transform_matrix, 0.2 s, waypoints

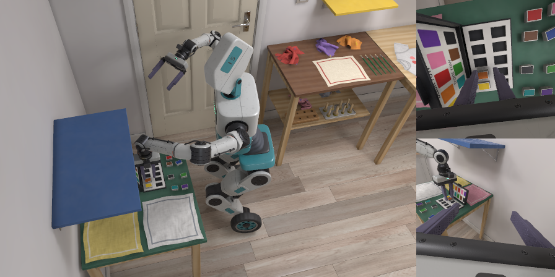R 434 -134 1081, 63 68 -38, 73 -68 0, 128. L 492 299 840, 0 0 -100, -98 -21 0, 37. Base. Camera 263 1407 2419, -4 -65 -76, -100 5 1
right matrix: 0.257 0.731 0.632 0.434 0.276 -0.682 0.677 -0.134 0.926 0.000 -0.377 1.081; gripper: 0.128
left matrix: 0.205 -0.979 0.004 0.492 -0.979 -0.205 0.001 0.299 0.000 -0.004 -1.000 0.840; gripper: 0.037
base: 0.000 0.000 0.000

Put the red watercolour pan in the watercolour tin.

right matrix: 0.257 0.731 0.632 0.434 0.275 -0.682 0.677 -0.134 0.926 0.000 -0.377 1.081
left matrix: 0.205 -0.979 0.003 0.469 -0.979 -0.205 0.002 0.266 -0.001 -0.003 -1.000 0.844
